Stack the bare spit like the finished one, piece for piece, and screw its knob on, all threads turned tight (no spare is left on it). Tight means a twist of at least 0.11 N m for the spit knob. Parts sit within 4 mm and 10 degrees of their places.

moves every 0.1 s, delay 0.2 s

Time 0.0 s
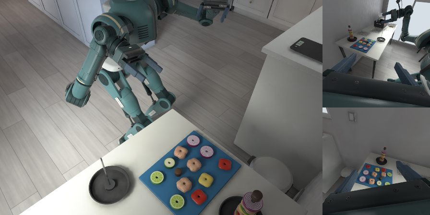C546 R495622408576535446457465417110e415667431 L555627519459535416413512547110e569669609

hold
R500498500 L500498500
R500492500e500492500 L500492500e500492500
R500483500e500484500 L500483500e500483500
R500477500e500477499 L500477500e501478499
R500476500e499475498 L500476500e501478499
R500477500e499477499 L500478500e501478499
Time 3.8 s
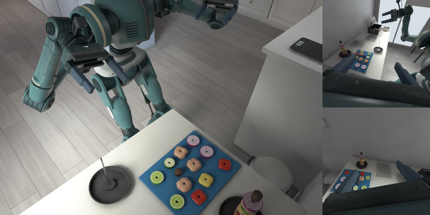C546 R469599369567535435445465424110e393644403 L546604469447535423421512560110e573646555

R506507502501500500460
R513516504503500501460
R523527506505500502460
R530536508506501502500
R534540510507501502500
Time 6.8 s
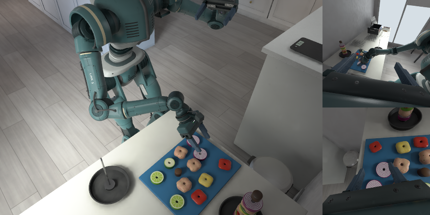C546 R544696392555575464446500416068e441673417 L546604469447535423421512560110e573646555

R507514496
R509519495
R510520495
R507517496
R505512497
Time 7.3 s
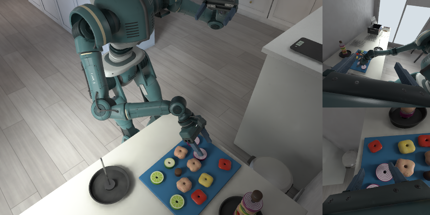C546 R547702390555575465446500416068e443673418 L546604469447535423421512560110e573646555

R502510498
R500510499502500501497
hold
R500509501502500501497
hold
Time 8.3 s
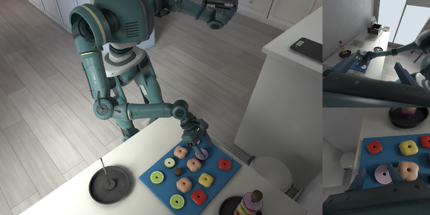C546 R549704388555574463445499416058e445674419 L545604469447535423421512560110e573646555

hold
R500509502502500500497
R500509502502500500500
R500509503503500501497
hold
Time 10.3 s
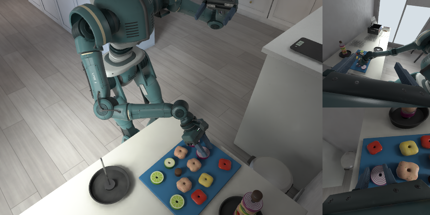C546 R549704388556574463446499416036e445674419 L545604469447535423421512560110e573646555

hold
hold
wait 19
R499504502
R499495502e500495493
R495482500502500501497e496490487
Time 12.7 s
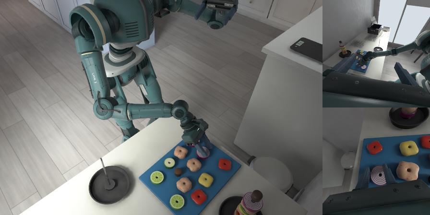C546 R549704388556574463446499416034e445673419 L545604469447535423421512560110e573646555

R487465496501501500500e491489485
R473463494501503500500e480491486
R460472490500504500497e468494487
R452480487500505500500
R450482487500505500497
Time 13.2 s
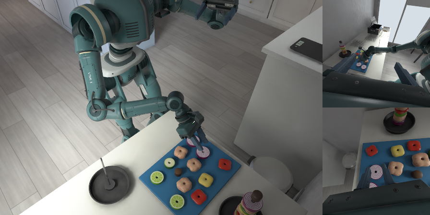C546 R541691387554575463443500418028e441670413 L546604469447535423421512560110e573646555

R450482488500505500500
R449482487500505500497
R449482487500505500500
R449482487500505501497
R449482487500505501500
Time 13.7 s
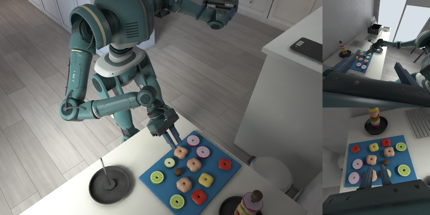C546 R514681380551575458436500423022e417665408 L546604469447535423421512560110e573646555

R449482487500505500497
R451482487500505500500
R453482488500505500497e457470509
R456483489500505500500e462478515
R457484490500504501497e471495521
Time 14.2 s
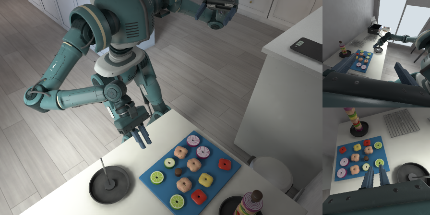C546 R484670372546575453429500430013e386646408 L546604469447535423421512560110e573646555

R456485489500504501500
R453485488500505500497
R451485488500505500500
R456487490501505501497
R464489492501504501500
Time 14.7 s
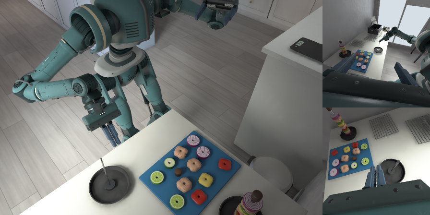C546 R463662366543575450424500435004e376649419 L546604469447535423421512560110e573646555

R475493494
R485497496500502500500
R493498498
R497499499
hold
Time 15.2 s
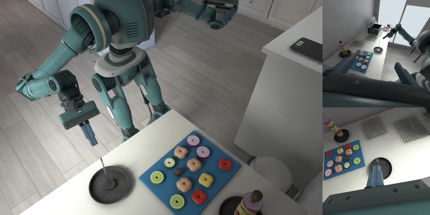C546 R448657363540575448421500439000e373654427 L546604469447535423421512560110e573646555

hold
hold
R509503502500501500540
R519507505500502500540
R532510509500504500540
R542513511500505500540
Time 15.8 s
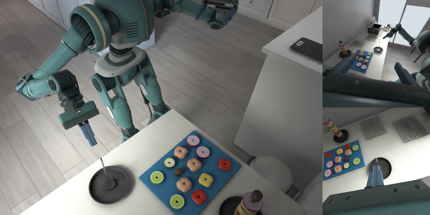C546 R451658363539576448420500440005e373653426 L546604469447535423421512560110e573646555

R539511510499504500540e509473471
R532509509499503500540e508467472
R529509509500502500500e510465472
R526509508500502500500e515473475
R523508506500503499500e521499483
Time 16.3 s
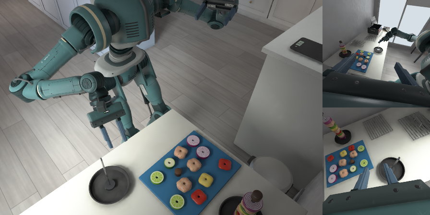C546 R468663368535575445416500446045e377642413 L546604469447535423421512560110e573646555

R522508506500503499500e526526491
R523509507501502500500
R525509508501502500500
R534512510500503500500
R544515513500504500500
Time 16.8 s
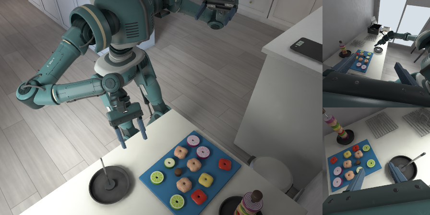C546 R481668372533575443413500450067e390644405 L546604469447535423421512560110e573646555

R550516515500505500500e559524495
R550516516500505500500e555507492
R549516516500505500500e553498491
R548516515500505500500e552494493
R549516515500505500500e552491496
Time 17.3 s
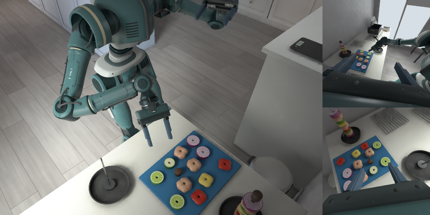C546 R507676380527575440409500458067e424658402 L546604469447535423421512560110e573646555

R549516515500505500500e552488499
R548516515500505500500e552486503
R547517515501505500500e550484506
R540521513501504499500e542486508
R528524509500503499500e530490508
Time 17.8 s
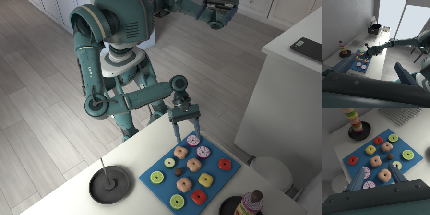C546 R530684387521575438406499467067e447653401 L546604469447535423421512560110e573646555

R515522505e517492505
R506517503e507493501
R501509501e502494498
R500504501e501495497
R500501500e501495498
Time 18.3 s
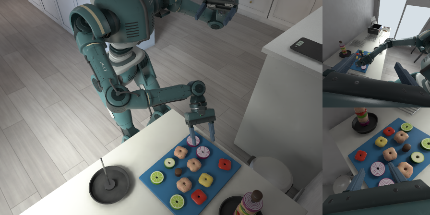C546 R544695392519575437404500472067e462647405 L546604469447535423421512560110e573645555

Re501495498
hold
hold
hold
R501507497e502497500
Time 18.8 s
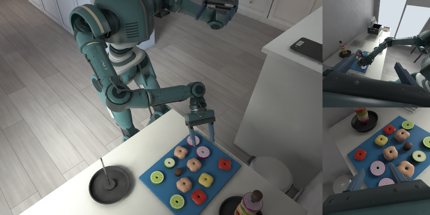C546 R544696392519575437404500471067e463644404 L546604469447535423421512560110e573646555

R501515495e503495500
R501519493e503500502
R502521492e502505503
R502518494
R501512496
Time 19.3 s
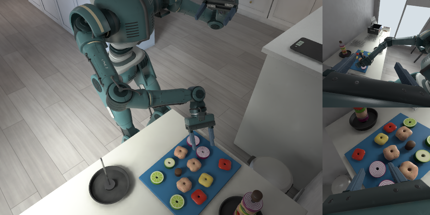C546 R544703389519575437404500471067e464644404 L546604469447535423421512560110e573646555

R500506497
hold
R500500500
R500500500500500500497
hold
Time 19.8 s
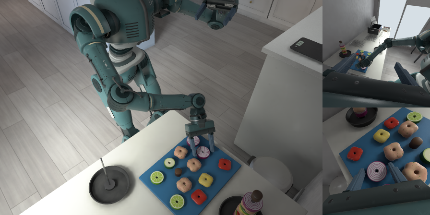C546 R545707388519576437404500471067e464645405 L546604469447535423421512560110e573646555

R500500500500500500497
R500500500500500500497
R500500500500500500497
R500499500500500500497
R500499500500500500497
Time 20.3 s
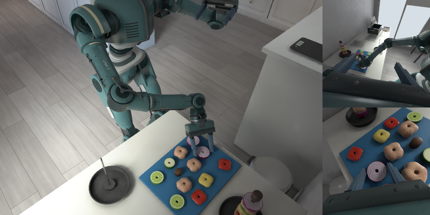C546 R545707388519576437404500471060e464646405 L546604469447535423421512560110e573646555

R500500500500500500497
R500500500500500500497
R500500500500500500497
hold
R500500500500500500497
hold
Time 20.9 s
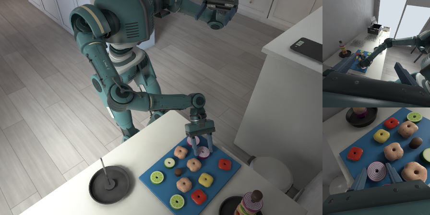C546 R545707388519576437404500471053e464645405 L546604469447535423421512560110e573646555

hold
R500499500
R500491500
R499481500
R492469498500499500500
R482462495500498500500
R469467491500497500500
R458477489500495500500
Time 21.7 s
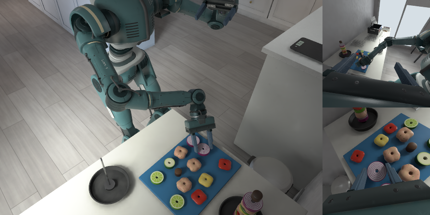C546 R543700387519576437404500471053e462642402 L546604469447535423421512560110e573646555

R453481487500495500500
R452482487500495500500
R452482487500495500500
R453482487500495500500e444480494
R453482487500495501500
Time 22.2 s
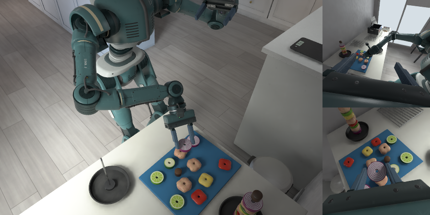C546 R519685381525576440408500462053e431633391 L546604469447535423421512560110e573646555

R452482488500495501500
R452481488500495500500
R452481488500495500500
R453482487500495500500
R452482487500495500500
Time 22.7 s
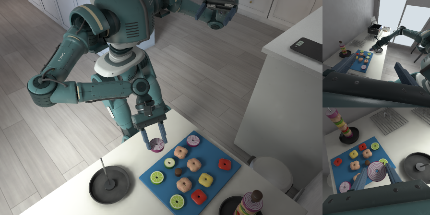C546 R493674374531576442412500453053e399622394 L546604469447535423421512560110e573646555

R452482488500495500500
R452481488500495501500
R452482488500495501500
R455483488500496500500e463487540
R460485490500496500500e470492537
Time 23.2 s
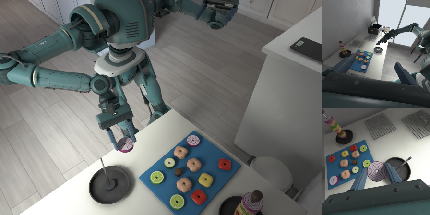C546 R469665368536576445416500445053e376614408 L546604469447535423421512560110e573646555

R467487492500496500500
R478492495
R487495496500499501500
R493498498
hold
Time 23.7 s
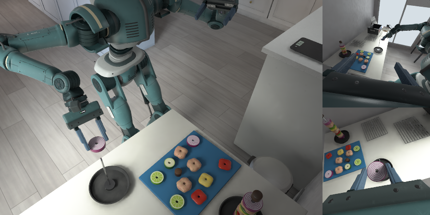C546 R450658363540575448420500440053e361609426 L546604469447535423421512560110e573646555

hold
R500500500
hold
hold
R505500493
R510500485
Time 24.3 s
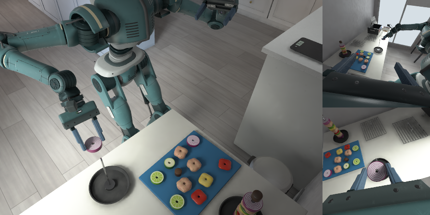C546 R448657363539576448420500439053e361608427 L546604469447535423421512560110e573646555

R514501480
R514501480
R510504486
R505507494
R501509498
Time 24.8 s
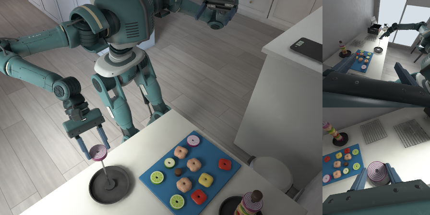C546 R454658354539576448420500439053e367610418 L546604469447535423421512560110e573646555

R500511499
R500519500
R500527500
R500536500
R500541499
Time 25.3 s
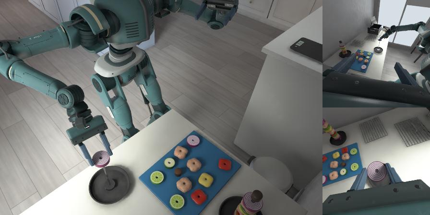C546 R455667353539576448420500439053e368610416 L546604469447535423421512560110e573646555

R500543500
R499544500
R500543500
R500542499499500500500
R500536499
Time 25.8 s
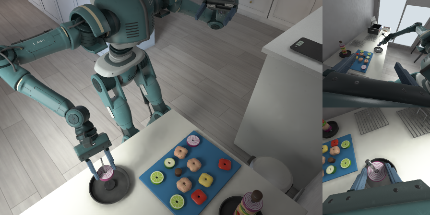C546 R454691353540576448421500439053e373613411 L546604469447535423421512560110e573646555

R500530500
R500521500500500500497
R500513500
R500506500
hold
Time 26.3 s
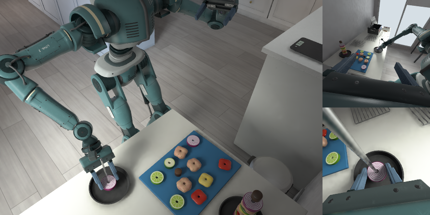C546 R454705353540576448421500439052e379617406 L546604469447535423421512560110e573646555

hold
hold
hold
R500500500500500500518
hold
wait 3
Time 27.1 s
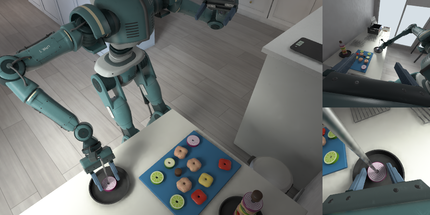C546 R454706353540576448421500439062e379618406 L546604469447535423421512560110e573646555

hold
R498496503
R494490508
R497486519
R507484532500501500500
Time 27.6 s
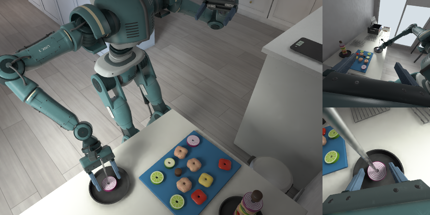C546 R454705354540576448421500439070e378617406 L546604469447535423421512560110e573646555

R522486535500501500497
R536491531500501500500
R547494519500501499497
R551495504500502499500
R552496492e542515474
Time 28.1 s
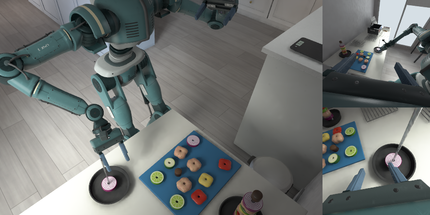C546 R464698370539576447420500440064e378616407 L546604469447535423421512560110e573646555

R553496487501501500500e546511476
R553495484e548507479
R551496485500501500500e549507483
R551496484500501500497e548507487
R551495485500501500500
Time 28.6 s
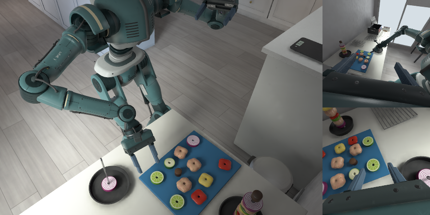C546 R493695364538576447418500442064e401624394 L546604469447535423421512560110e573646555

R548496486500501500500
R543497487
R532500491500501499500
R518505495
R507508497
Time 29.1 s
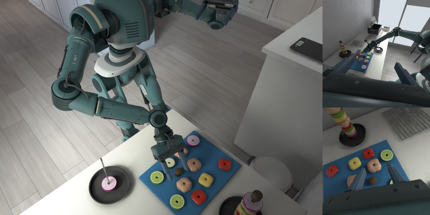C546 R519694357537576446417500444061e426627390 L546604469447535423421512560110e573646555

R502506499
hold
hold
hold
hold
R500508498
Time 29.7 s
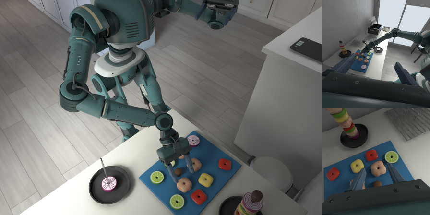C546 R522696356537575446417500444061e431629390 L546604469447535423421512560110e573646555

R500516495
R502520494
R504519494
R503515495
R502511496
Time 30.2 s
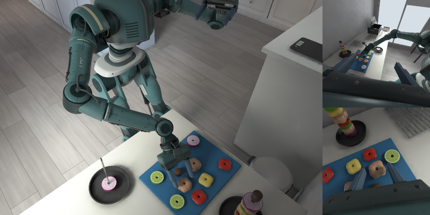C546 R523704353537575446417500444061e434633391 L546604469447535423421512560110e573646555

R501506498
hold
hold
R500500500500500500497
hold
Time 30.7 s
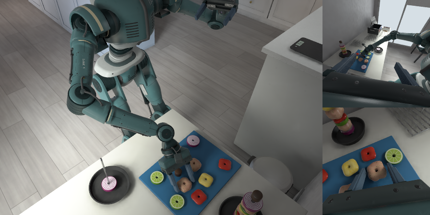C546 R523707352537575446417500444061e435635392 L546604469447535423421512560110e573646555

R500500500500500500497
hold
R500500500500500500497
hold
R500500500500500500497
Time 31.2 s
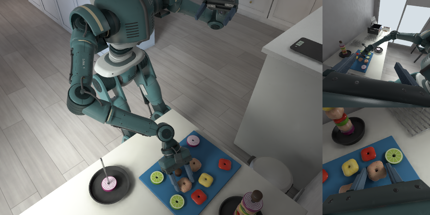C546 R523707352537575446417500444052e435635392 L546604469447535423421512560110e573646555

hold
R500500500500500500497
hold
R500498500e501495499
R500490500
R499479500500500500497
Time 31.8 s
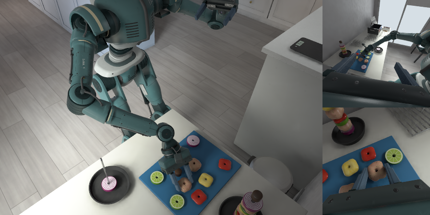C546 R523707352537575446417500444048e435635392 L546604469447535423421512560110e573646555

R492467503
R483457505
R471458509500499500500
R461465513
R457469515500499501500e453482504
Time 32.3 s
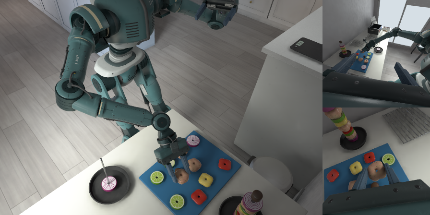C546 R518691354537575446417500444047e429628390 L546604469447535423421512560110e573646555

R457469515e452483508
R456469514500499500500e452485512
R455470513500498500500
R454473512
R451474510
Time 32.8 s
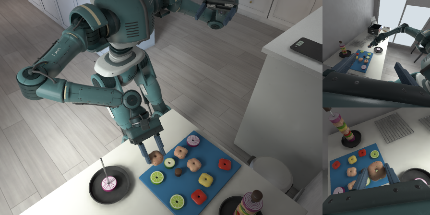C546 R492672363538575446419500442047e398617395 L546604469447535423421512560110e573646555

R449478506500499500500
R448481503
R447485500500499501500
R448488498501499501500
R454491497501499500500e468501539
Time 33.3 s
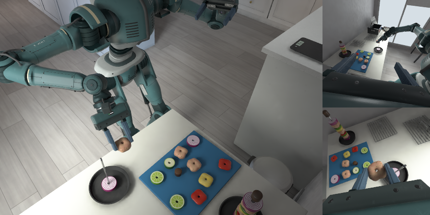C546 R468661365539575447419500441047e376615408 L546604469447535423421512560110e573646555

R462493497500499500500e477503534
R474496498
R485498498
R493499499
R497499499
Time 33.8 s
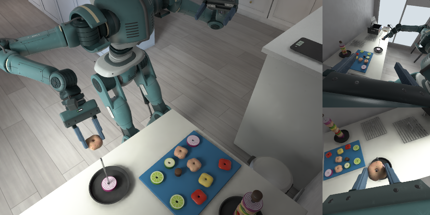C546 R448657364540575448420500440047e360615428 L546604469447535423421512560110e573646555

hold
R499500500500500500500
hold
hold
hold
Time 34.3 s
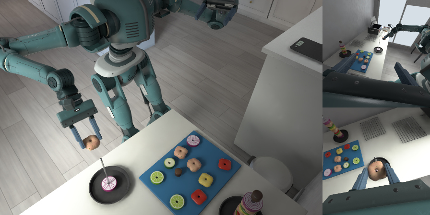C546 R446657364540575448420500440047e359615429 L546604469447535423421512560110e573646555

R506500493
R511501486
R515501480
R516501479
R513502483
R508504489
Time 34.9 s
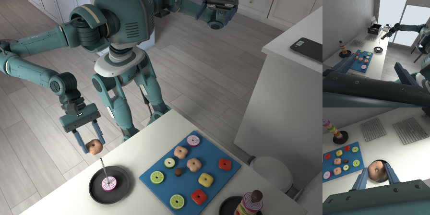C546 R450657358539576448420500440047e363615423 L546604469447535423421512560110e573646555

R503507495
R501510499
R500515500
R500520500
R500529500
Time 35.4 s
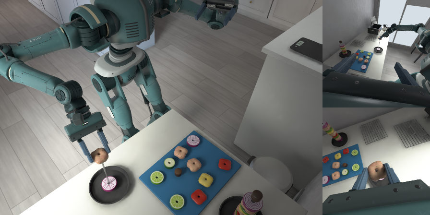C546 R454660353539576448420500440047e367614418 L546604469447535423421512560110e573646555

R500538500
R500543500
R500544500
R499543499
R500542499
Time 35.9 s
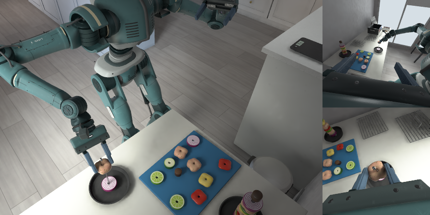C546 R454678353540576448420500439047e369614415 L546604469447535423421512560110e573646555

R500536499499500500500
R500529500
R499521500
R500513500
R500506500
